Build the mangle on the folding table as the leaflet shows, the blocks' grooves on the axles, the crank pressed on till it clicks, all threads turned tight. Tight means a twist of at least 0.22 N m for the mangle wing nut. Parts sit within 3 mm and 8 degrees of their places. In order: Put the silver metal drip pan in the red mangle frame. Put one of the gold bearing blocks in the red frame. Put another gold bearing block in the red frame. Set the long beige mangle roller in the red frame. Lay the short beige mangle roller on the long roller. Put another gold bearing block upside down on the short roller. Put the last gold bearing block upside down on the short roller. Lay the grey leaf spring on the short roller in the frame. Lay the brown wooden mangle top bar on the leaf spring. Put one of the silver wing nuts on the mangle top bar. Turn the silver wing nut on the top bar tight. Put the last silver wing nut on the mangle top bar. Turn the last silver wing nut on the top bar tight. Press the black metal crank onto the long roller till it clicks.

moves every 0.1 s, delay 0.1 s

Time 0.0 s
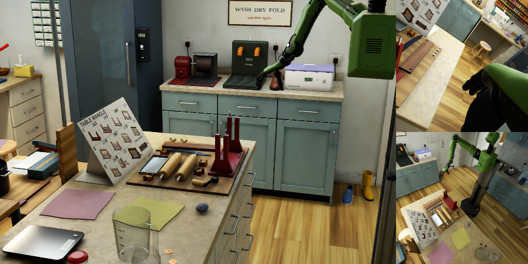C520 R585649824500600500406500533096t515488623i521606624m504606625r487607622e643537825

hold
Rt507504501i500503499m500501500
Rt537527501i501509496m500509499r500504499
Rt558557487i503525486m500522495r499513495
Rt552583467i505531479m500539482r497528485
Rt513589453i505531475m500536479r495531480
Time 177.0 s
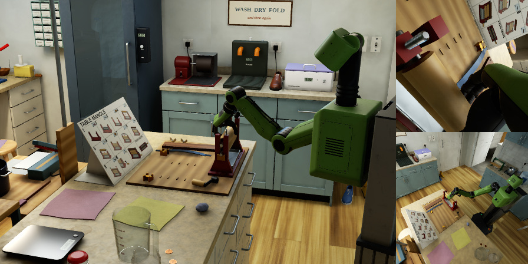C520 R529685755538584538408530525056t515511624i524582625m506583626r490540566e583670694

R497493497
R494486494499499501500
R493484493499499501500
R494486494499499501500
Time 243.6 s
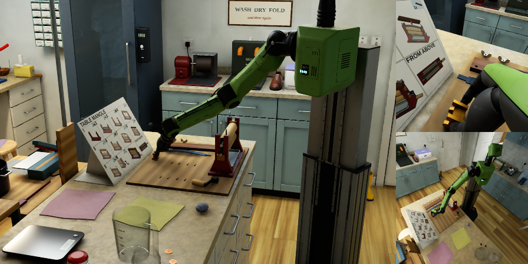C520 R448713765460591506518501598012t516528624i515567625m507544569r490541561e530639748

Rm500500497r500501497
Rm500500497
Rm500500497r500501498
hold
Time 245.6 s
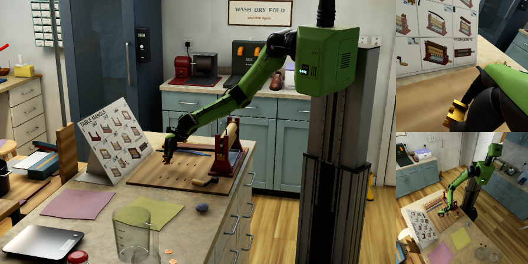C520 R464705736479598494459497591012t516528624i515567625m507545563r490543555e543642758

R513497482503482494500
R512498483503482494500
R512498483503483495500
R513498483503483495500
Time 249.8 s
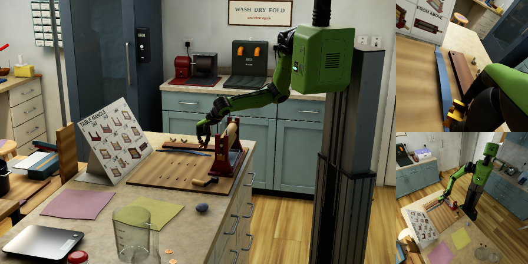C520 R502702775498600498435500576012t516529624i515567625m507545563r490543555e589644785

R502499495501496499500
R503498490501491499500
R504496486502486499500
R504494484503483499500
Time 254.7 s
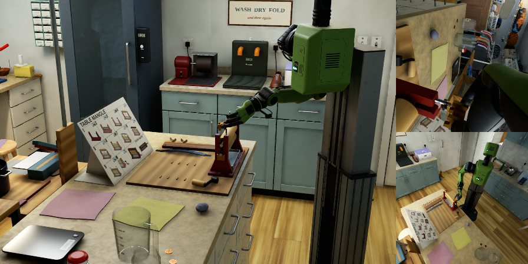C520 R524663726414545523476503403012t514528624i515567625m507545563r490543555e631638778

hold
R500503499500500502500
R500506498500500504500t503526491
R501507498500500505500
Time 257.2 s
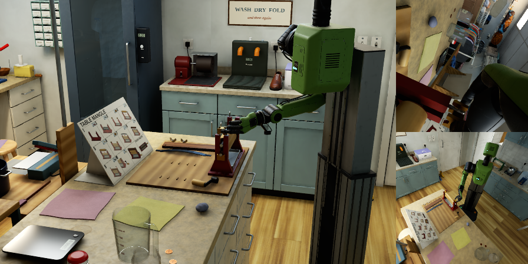C520 R524669724405520524475497403012t516528624i515567625m507545563r490543555e640640765

R500502500504502500500
R500503499
R500503499
R500502500
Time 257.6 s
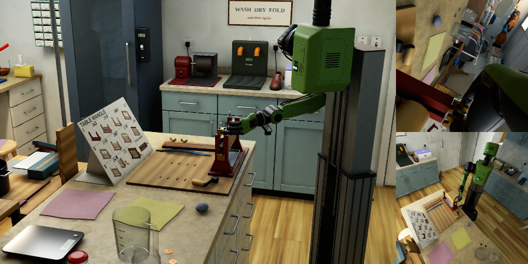C520 R524670724406520526473501404012t516528624i515567625m507545563r490543555e641641762

R500499501500499500500
R500500501
R500500501501499500500
R501500501501499501500
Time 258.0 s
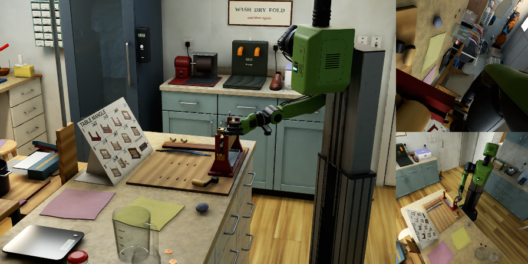C520 R524670725405520525474501403012t516528624i515567625m507545563r490543555e641641764

R501500501
hold
Rt500526491i504474491
hold
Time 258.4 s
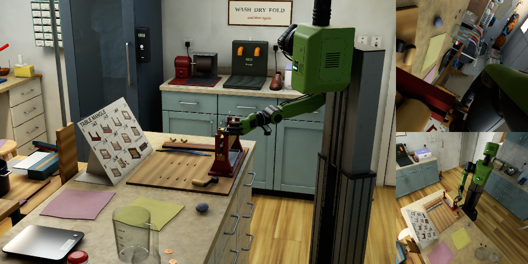C520 R524670725405519525475501403012t517528624i515567625m507545563r490543555e641640764

R500500499500501499500
hold
R499500499500501500500
R499500499499501500500
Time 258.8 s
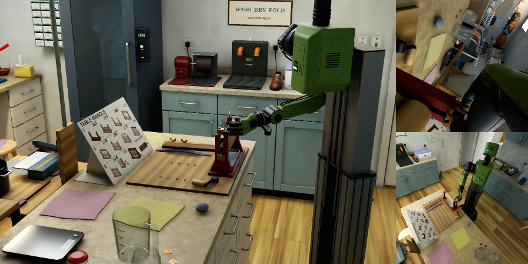C520 R524670725405519526474501404012t516529624i515567626m507545563r490543555e641640763

R500500499499501500500
R500499498
R500499498500501500500e502502494
hold
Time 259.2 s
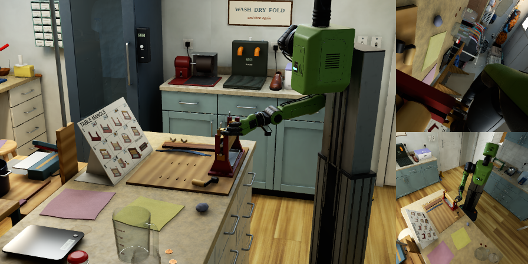C520 R524670724406520527472500404012t515529624i515567626m507545563r490543555e642642761

R499499499500501500500
R499501499500501500500
R500500499
R500500499500501500500
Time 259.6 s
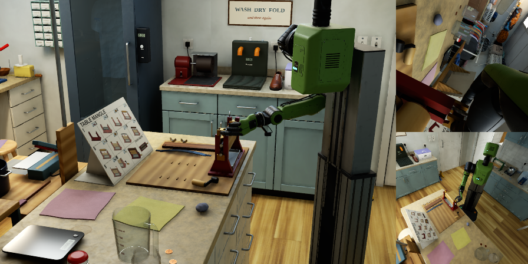C520 R524670724406520529471500404012t515529624i515567626m507545563r490543555e642641759

R500500499500501500500
hold
hold
R500500501
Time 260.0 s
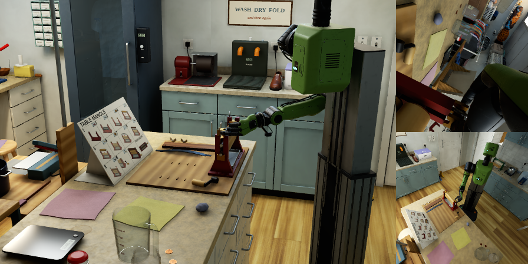C520 R524670724406520529470500405012t515529624i515567626m507545563r490543555e642642758

R500501501500499500500e499499505
R501501501
R501500501500499500500
R500500501500499500500
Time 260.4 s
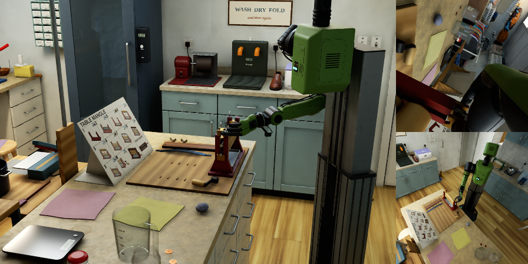C520 R524670724406520528471500404012t514529624i515568626m507545563r490543555e642641760

R500500501500499500500
R500500501500499500500
hold
R500501500
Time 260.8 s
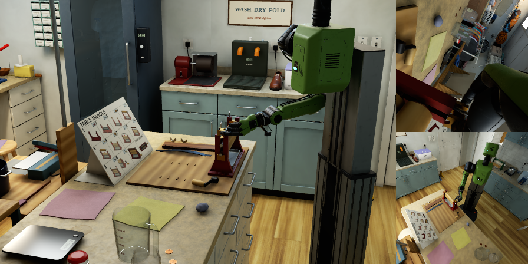C520 R524671724406520527473500404012t514529624i515568626m507545563r490543555e641641762

R500502499500501500500
R500502499
R500501499500501500500
hold
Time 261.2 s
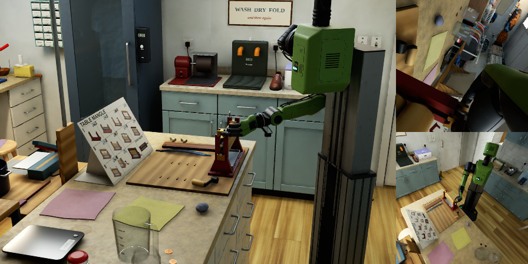C520 R524671724406520528472500404012t514529624i515568626m507545563r490543555e641641760

hold
R500500500
Rt504526490i505473490
R500503500499501500500
R500509500498502500500
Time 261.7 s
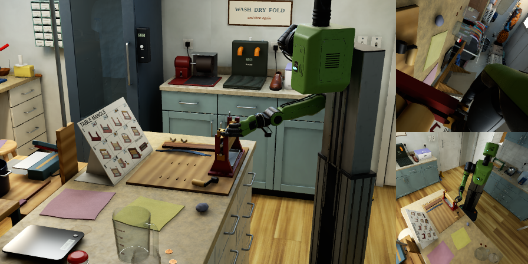C520 R524672724406520528471500404012t515529624i515568626m507545563r490543555e641641759

R500513500497502500500e499504492
R500514499498502500500
R499511500
hold
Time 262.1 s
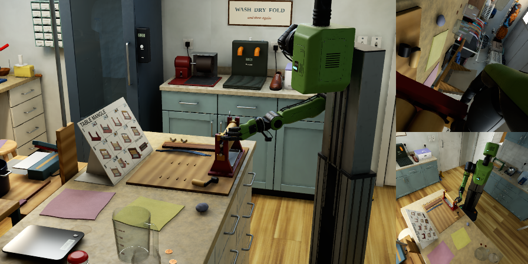C520 R524677724407521530468497405012t515529624i517567626m507545563r490543555e641643756

R500501500499500500500
hold
hold
Rt502513496i501486496
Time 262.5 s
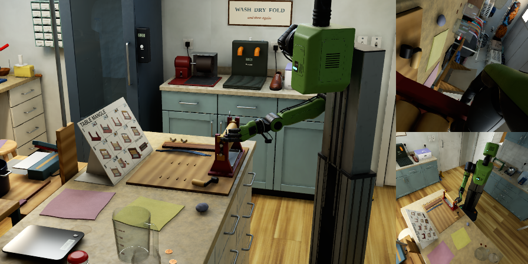C520 R524677724407521530469496405012t515529624i517567626m507545563r490543555e641643757

Rt500499500i500499500
Rt500498500i500501500
Rt499498500i500503500
Rt500497500i501504500
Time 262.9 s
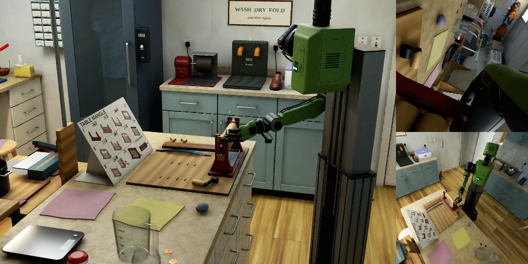C520 R524677724407521530469496405016t516526624i516569626m507545563r490543555e641643757

Rt500492500i500508500m500499503r500499502
Ri499505500m500499506r500498506
Rm500500507r500498508
Rm500500506r500498507
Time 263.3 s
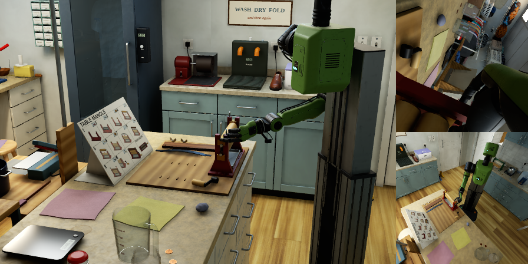C520 R524677724407521530468496405025t515519624i516576626m507544567r490542559e641643756

Rm499500506r500499505
hold
hold
R506499497500503499500m500500501
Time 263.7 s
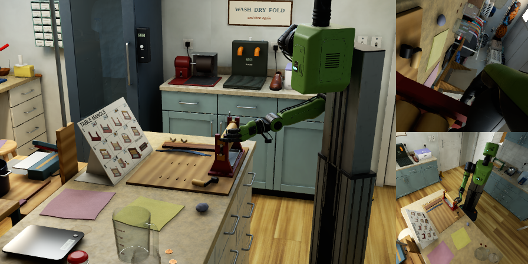C520 R524677724407521530468496405026t515518624i516576626m506544573r490540565e641643756

R511498496498505499500
R511497496495504499500
R507497497493503498500
R504498499492502497500
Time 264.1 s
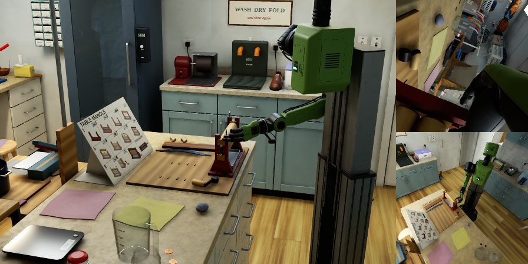C520 R528677723409524534463492407026t515518624i516576626m506543574r490540566e646641750

R504498500491501497500
R504498500491501498500
R504498499491501498500
R504498498492501498500
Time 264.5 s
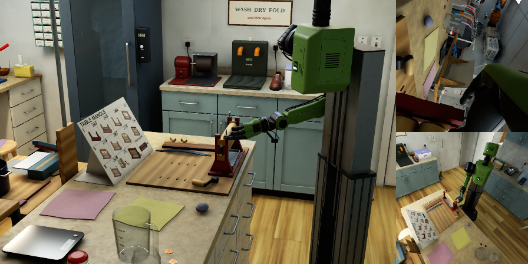C520 R529676723411532532461482410026t515518624i516576626m506543574r490540566e647640751

R504497499492501498500
R503492499
R501487500500500500500
R500490500
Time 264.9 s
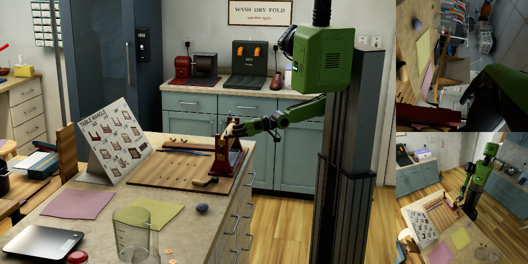C520 R531674722412536530459475412026t515518624i516576626m506543574r490540566e649638751

hold
hold
hold
R500500500
hold
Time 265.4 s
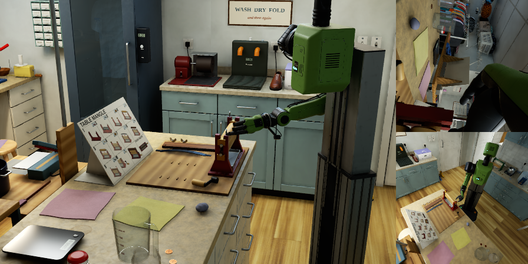C520 R531672722412536531460476412026t515518624i516576626m506543574r490540566e649638751

Rt499497501i499504501
Rt499488502i499514501
Rt499478500i499524499
Rt500475498i500524497
Rt501481497i501517497
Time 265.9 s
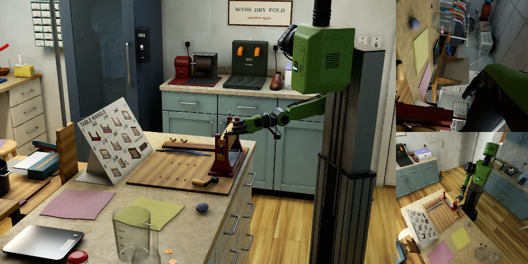C520 R531672722412536531460476412057t514499625i514598626m506543574r490540566e649638751

hold
hold
hold
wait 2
B500500506
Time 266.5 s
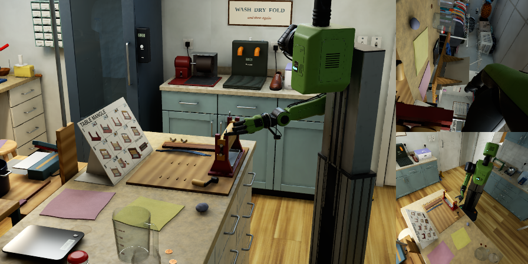C520 R531672722412536531460476412071t515488623i515605624m506543574r490540566e649638751

B500500521
B500500539
B500500552
R499500499 B500500555
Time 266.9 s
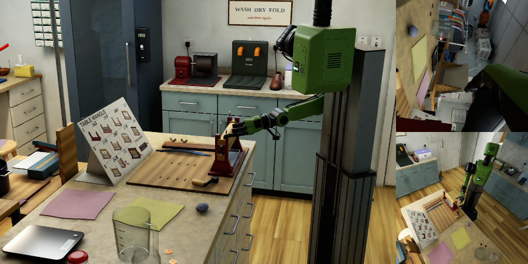C520 R529672714409536522468476408071t515488623i515605624m506543574r490540566e644638754

B500500547
B500500530
hold
hold
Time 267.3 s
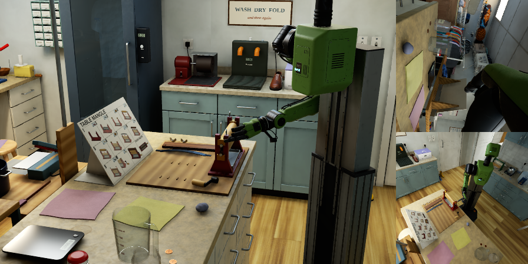C520 R527672704408536513477476406071t515488623i515605624m506543574r490540566e638638756

hold
hold
hold
hold
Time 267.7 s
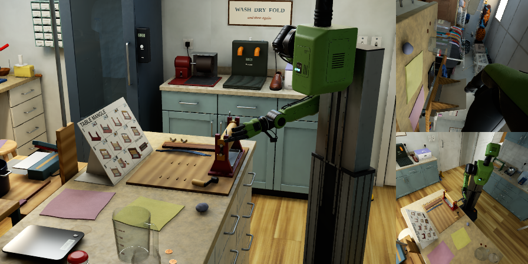C520 R527672705408536513477476406071t515488623i515605624m506543574r490540566e638638756

R499504498497501497500t500512501i500493501
R497508497494501494500t500516500i500488501
R494511495490501491500t500516497i500488501
R491513494488502489500t500512491
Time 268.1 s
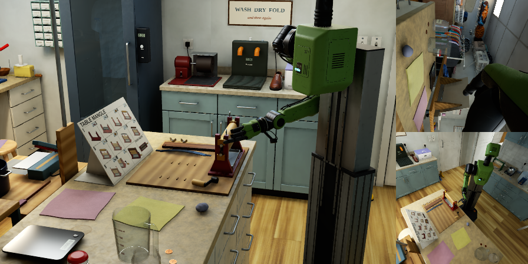C520 R526675704411544511474470408050t516503623i516592626m506543574r490540566e636640755

R488513492486503488500t500513484i499492490
R486512492486503487500i499490485
R483510491486503487500t501510491i501489483
R480508491486503488500t500504496i502490489
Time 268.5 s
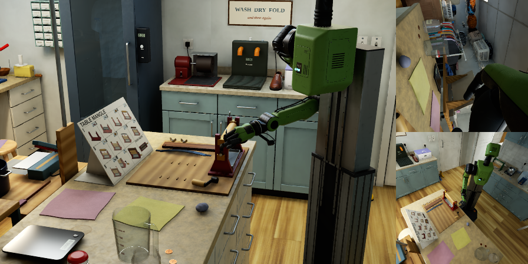C520 R521681700421561504463458417030t516517608i515580612m506543574r490540566e628645755

R476506491486504488500t500504499i501496496
R472504491486504488500i500497499
R466501491486505488500t500501500
R462500493487506488500t501505498i501495498m500500498r500500499
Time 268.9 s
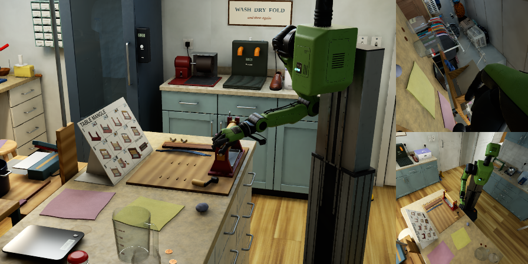C520 R509683696432573495450449430024t516520607i516575608m506543574r490540566e615652755

R459498496488507488500t500500499i500498499m501500500r500500501
R459498499488508488500t500504499i501494499m500500498r500500498
R460499502489510488500t500498501i500502501m500500501r500500501
R462500504491511488500t500498501
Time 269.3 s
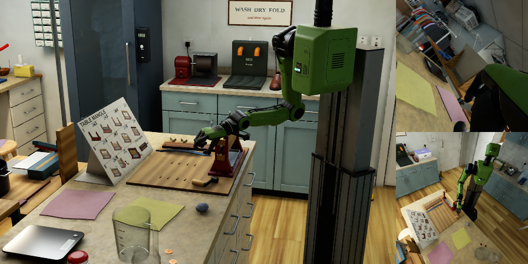C520 R493683696445583489433448446018t516523606i517570607m506544573r490540565e596657756

R465501507492512488500
R467503511492512489500m500500501
R470505514493513489500
R472506516493514489500
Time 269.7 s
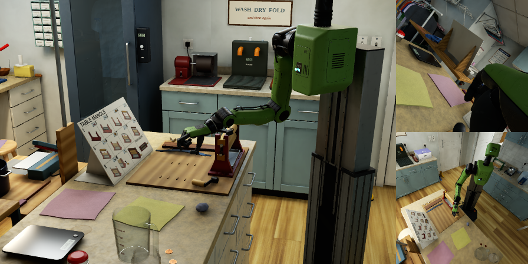C520 R480685700457590487417456465023t516520607i517574607m506543574r490540566e581657756

R475506518494514489500
R477507519495515490500
R479507520495515490500
R480508522495515491500
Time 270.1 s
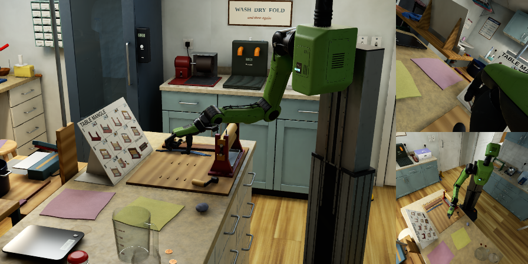C520 R471689707469594487406467488023t516520607i517574607m506543574r490540566e571656756

R482508523496516491500
R484509524496516491500
R486509524497516492500
R488510525497517492500
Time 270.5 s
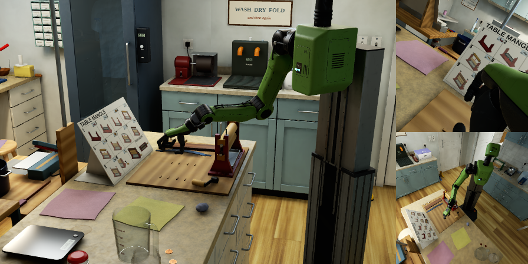C520 R464693717478597487403480512023t516520607i517574607m506543574r490540566e564654757

R490510525497517492500
R492511526497517492500
R494511526498517493500
R495511526498517493500
